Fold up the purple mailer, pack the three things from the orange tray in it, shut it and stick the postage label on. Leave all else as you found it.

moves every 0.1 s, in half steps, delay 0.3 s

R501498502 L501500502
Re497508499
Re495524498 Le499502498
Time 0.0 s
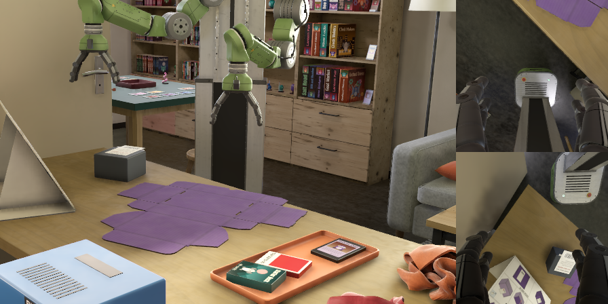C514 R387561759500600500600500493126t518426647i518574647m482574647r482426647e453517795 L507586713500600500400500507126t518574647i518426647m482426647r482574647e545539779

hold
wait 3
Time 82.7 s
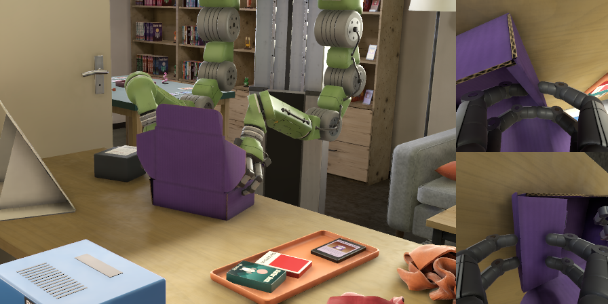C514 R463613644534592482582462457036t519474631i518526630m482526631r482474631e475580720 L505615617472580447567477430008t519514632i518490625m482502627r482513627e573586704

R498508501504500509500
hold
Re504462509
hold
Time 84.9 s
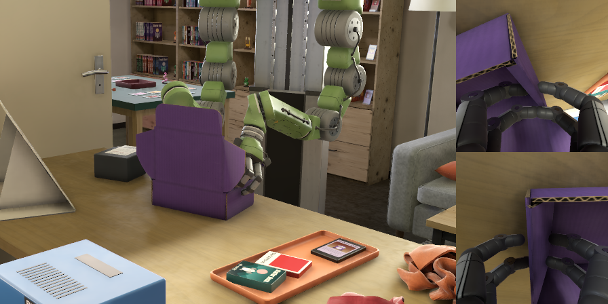C514 R460622645491598484588500452030t519484631i518530631m482527631r482491631e484585725 L505615617472580447567477430008t519514632i518489625m482502627r482513627e573586704

R498512501t500502500i500499500
R498514501m500499500r500500501
R498516501t500501500m500499500
R498516501t500501500i500499500m500499500
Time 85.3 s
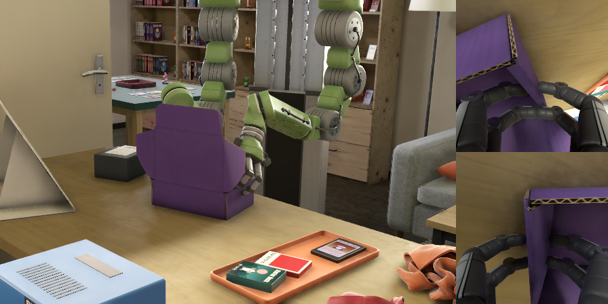C514 R460623645491598484588500452028t519486631i518530631m482527631r482490630e484586726 L505615617472580447567477430008t519514632i518489625m482502627r482512627e573586704

R498514501m500499500
Rt500501500m500499500
Rt500498499i500496499m500496499r500504498
Rt500503496i500487495m500486495r500512493
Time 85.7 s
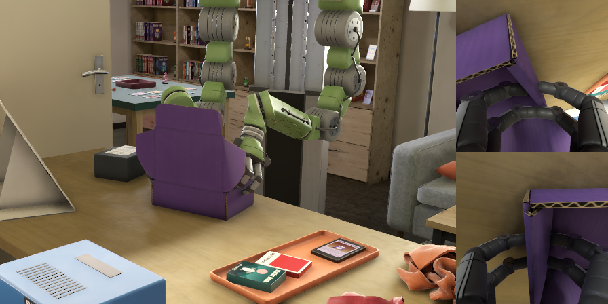C514 R460626645491598484588500452027t519488631i518530631m482528631r482489631e485586726 L505615617472580447567477430008t519514632i518489625m482502627r482512627e573586704

Rt500509492i500477490m500477489r500520486
Rt500514491i500472486m500472485r500524481
Rt500510494i500477488
Rt500507497i500482490m500480489r500521486
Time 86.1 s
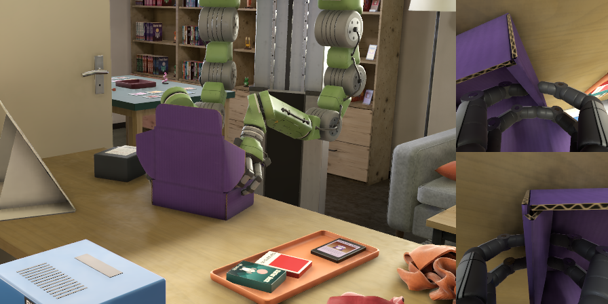C514 R460626645491598484588500452026t519488629i518529630m482528631r482491630e485587726 L505615617472580447567477430008t519514632i518489625m482502627r482512627e573586704

Rt500505499i500485491r500519489
Rm500483489
Rt500504499i500486491m500484490r500517490
R507496495t500502498i500494496m500493496r500508495
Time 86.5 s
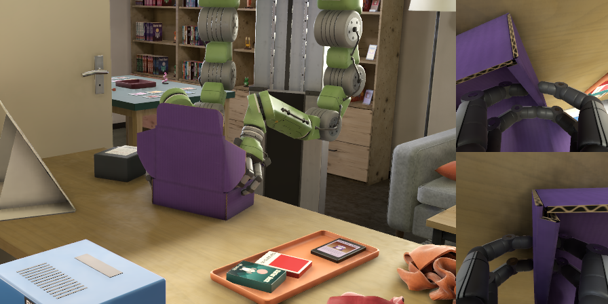C514 R459627646491598485587501452008t519495624i518518628m482518628r482495626e485587727 L505615617472580447567477430008t519514632i518490625m482502627r482513627e573586704

R507492495t500500499i500502501m500501501r500501499
R507490495t500499500i500503501m500503501r500500499
R507490497t500499500i500503501m500503501r500499499
R506490498t500498500i500503500m500503500r500499499
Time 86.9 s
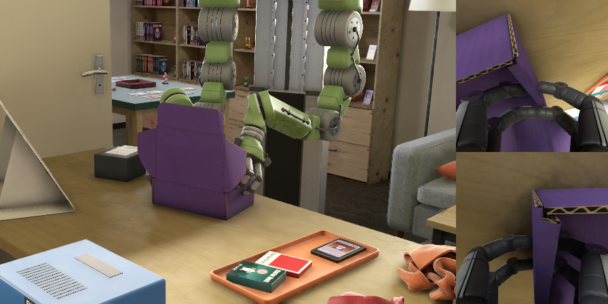C514 R459627646491598485587501451006t519495625i518517628m482517628r482495627e485587726 L505615617472580447567477430008t519514632i518490625m482502627r482513627e573586704

R503490497t500497498i500504499m500504499r500498498
R503488497496500502500t500488501i500508500m500509500r500487500
R503484497490500506500t500484503i500509501m500510501r500483501
R501482497480498510500t500486504i500508501m500506501r500482502
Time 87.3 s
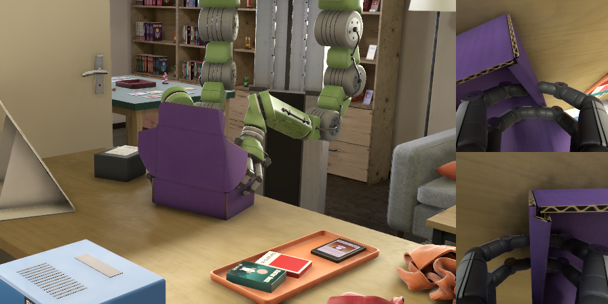C514 R460626645491598484588500452014t519491627i518521629m482520629r482491628e485586726 L505615617472580447568477430008t519514632i518489625m482502627r482513627e573586704

R501480497472496516500t500494503i500505501m500501501r500493502
R501480497469496519500t500500502i500503501m500497501r500499502
R499480498469496519500i500501501m500495501r500503501
R498480496466496518500t500501500i500499500m500495500
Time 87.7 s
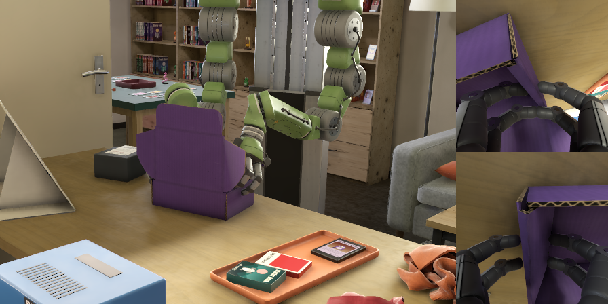C514 R460622645487597477588500452039t519476629i518531630m482530630r482476629e486587729 L505615617472580447567477430008t519514632i518489625m482502627r482512627e573586704

R500482496467496520500i500497500
R501484497472492522500i500496500m500498500
R502484499478488524500i500496500
R504486500481484527500i500496500
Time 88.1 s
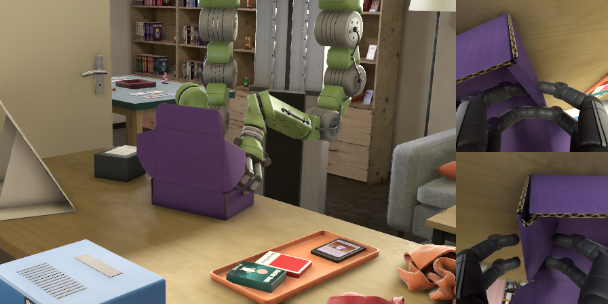C514 R460618643476586456589502455043t519476631i518535631m482526631r482476630e489592741 L505615617472580447567477430008t519514632i518489625m482502627r482512627e573586704

R506490500484480528500i500496499
R506494500492478527500i500496499
R506496498501478528500
R504498498502484521500i500497499
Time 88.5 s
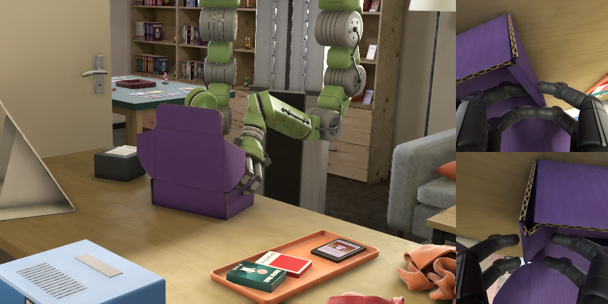C514 R460614643466572440591510461040t519476630i518532631m482524631r482476630e492593752 L505615617472580447567477430008t519514632i518489625m482502627r482512627e573586704

R502502499502492510500i500496499
hold
hold
Ri500498500m500499500r500501500
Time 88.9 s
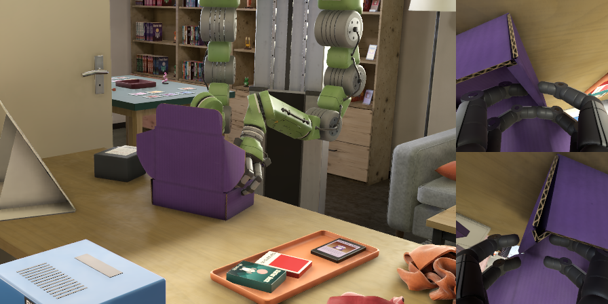C514 R461612642463564433593526474039t519476630i518531631m482524631r482476630e492594758 L505615617472580447567477430008t519514632i518489625m482502627r482512627e573586704

Rt500503500i500499500m500495500r500505500
Ri500499500
Rt500503500i500500499m500495500r500505500
R500502500t500502500i500500499m500495500r500505500
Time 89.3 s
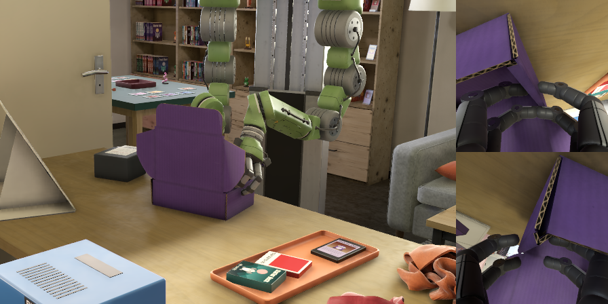C514 R462612642463564433593527475038t519476630i518530631m482524631r482476630e492594758 L505615617472580447567477430008t519514632i518489625m482502627r482512627e573586704

Rt500502500m500495500r500505500
Rt500502500m500495500r500505500
R500502500501498502500t500503500m500495500r500505500
Rt500503500m500495500r500505500
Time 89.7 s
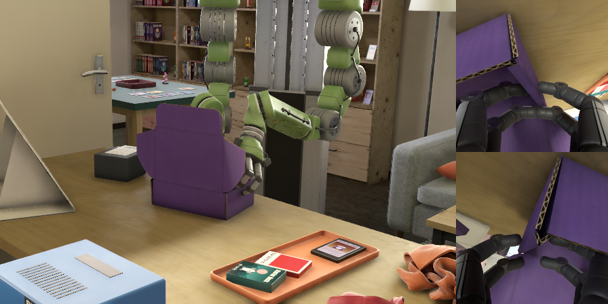C514 R461612642463564433593527475035t519479630i518530630m482518631r482482630e492594758 L505615617472580447567477430008t519514632i518489625m482502627r482512627e573586704

Rt499500500m500495500r500505500
Rt500497500i500500501m500495500r500505500
R502502499m500495500r500505500
R502506499502500499500m500495500r500505500
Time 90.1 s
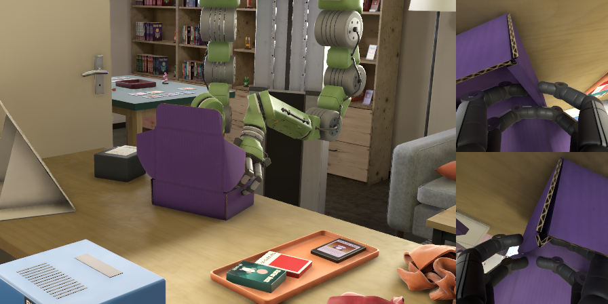C514 R461613643463564433593528475033t519482631i518531630m482512631r482488631e492594758 L505615617472580447567477430008t519514632i518489625m482502627r482512627e573586704

R500510500504500498500t500504499i500496499m500497498r500503498
R499514498504500498500t500510496i500486495m500490493r500510493
R499516498506500498500t500514492i500478490m500483486r500517486
R499518498506500498500t500513493i500478490m500481486r500518486
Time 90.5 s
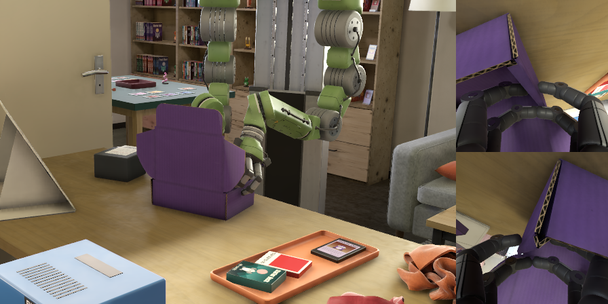C514 R462613643463564433593528475036t519479631i518531631m482507631r482493631e492594758 L505615617472580447567477430008t519514632i518489625m482502627r482512627e573586704

R500524500507500497500t500514492i500485494m500479486r500519487
R500530500510500494500t500515493i500493499r500519488
R500536500514500492500t500514493i500490496r500520487
R497542499519500488500m500478486
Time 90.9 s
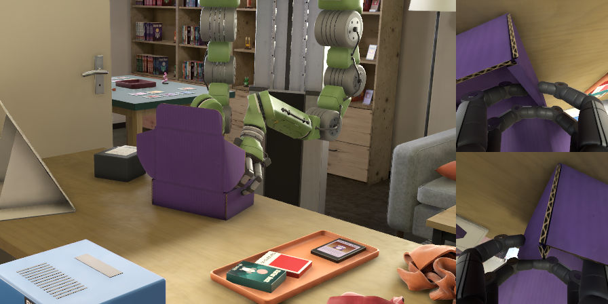C514 R462615642463566435593528476015t519485628i518516625m482506628r482495628e492594757 L505615617472580447567477430008t519514632i518489625m482502627r482512627e573586704

R497546497525502483500t500514492i500490495
R497546497533502480500
R496548495538500478500
R494550496541500474500
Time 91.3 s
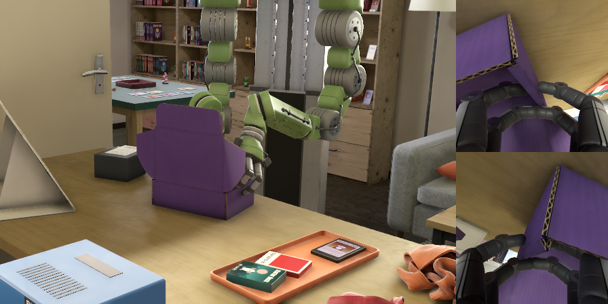C514 R462615643465571439594527478012t519486630i518514626m482506628r482496628e492593753 L505615617472580447567477430008t519514632i518489625m482502628r482512628e573586704

R494548496539502475500
R497546497528502480500
hold
hold
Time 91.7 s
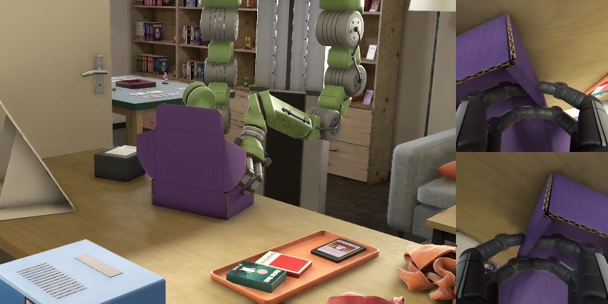C514 R462615643473585455596521483009t519485631i518509624m482507628r482497627e490591740 L505615618472580447568477430008t519514632i518489626m482502628r482512628e573586704

hold
L500516500495498504500t500491494i500507497m500509494r500490495
L501510502487496510500t500501500i500501500m500501500r500499500
L501504502482496514500i500499500m500499500r500501500
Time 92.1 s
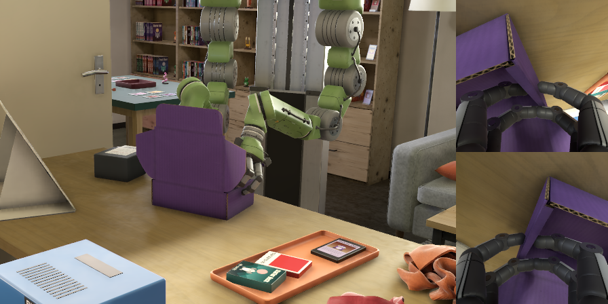C514 R462615643478590462597517485008t520485632i518509624m482508627r482497626e488589735 L505615618472580447568477430009t519514632i518489626m482502628r482512628e573586704

L501498502483496516500t500502500i500498500m500499500r500501500
L499492498491492515500t500502499i500497500m500498499r500502499
L498488494501490513500t500503499i500497500m500498499r500502499
L499488492508488510500t500507499i500490502m500487501r500508501
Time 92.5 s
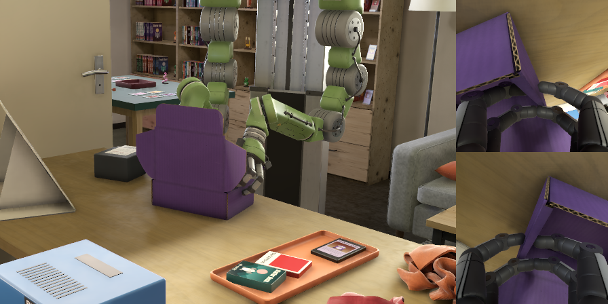C514 R462615643478590462597517485008t520485632i518509624m482508627r482497626e488589735 L506615618469574440571476433010t519515632i518489626m482501629r482513629e577588708

L499488492512488508500t500508500i500488503m500479502r500511502
L498480490519484505500t500505500i500490504r500508502
L501474491527482502500i500495503m500487502r500503502
L506470493532484500500i500500502m500494501
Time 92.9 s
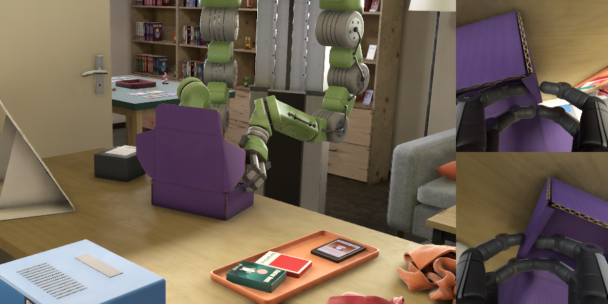C514 R462615642478590462597517484009t520485632i518510624m482508627r482497626e488589735 L506612618466570437577482439018t519519631i518485626m482497628r482516628e579588710

R498548501508502492500 L515472500533486497500
R499544503499500498500t499517489i500493497m500475488r500521489 L539478510533490491500r500499500
R499538503489500505500 L562486524535494485500
R499532503482500508500 L580490532536494483500
